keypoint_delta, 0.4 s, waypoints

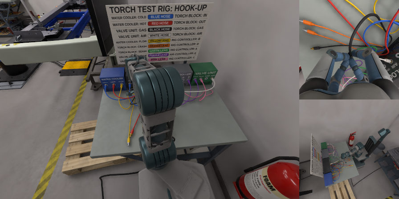R 5 558 490, 18 97 13, 30 -18 94, 1, tips 0 -12 155, 23 0 160, 0 8 153, -8 0 153. Base. Head -6 49. Camera 687, 0 75 66, 100 0 0

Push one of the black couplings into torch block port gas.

R489505525484486571464481561t500525483i449500460m500468472r533500472 B500500500 E500500
